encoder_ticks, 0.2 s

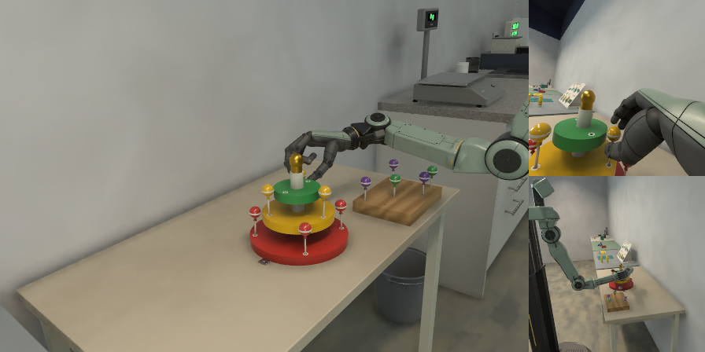R joints -14 15 86 71 -63 -43, 588 361 154, -8 74 -67, 59 58 57, 37, tips 19 28 149, 31 85 150, 8 84 150, -13 48 76. Torso joints 673. Camera -224 1068 547, 76 -55 -35, -60 -80 -6
1893,2218,3022,2861,1334,1562,37,19,28,149,31,85,150,8,84,150,-13,48,76,673

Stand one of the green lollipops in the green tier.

1894,2217,3024,2861,1332,1564,38,19,28,149,31,85,150,8,84,150,-13,48,79,673
